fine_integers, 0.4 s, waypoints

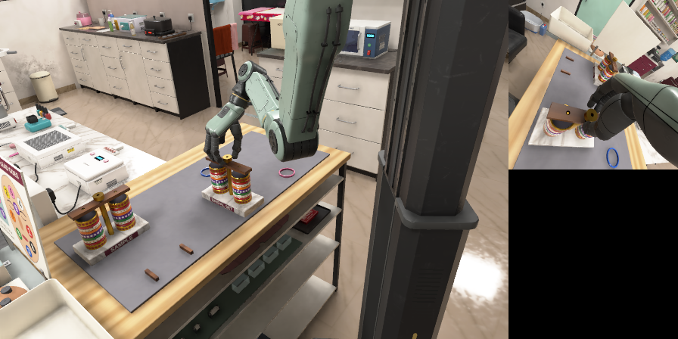R 345 -357 178, 0 0 -100, 81 58 0, 32, tips 19 30 149, 31 82 150, 8 82 150, -13 48 80. Base. Camera 120 630 723, 12 -85 -51, -99 -10 -7
34504,-35674,17826,14377,27914,7,3249,1927,3030,14885,3076,8198,15015,801,8181,15002,-1341,4842,7966,0,0,0

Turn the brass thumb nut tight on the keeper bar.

34491,-35697,17910,15524,27298,10,2054,1929,3469,14839,3078,7402,15019,800,7494,15005,-1339,4842,7977,-2,0,0
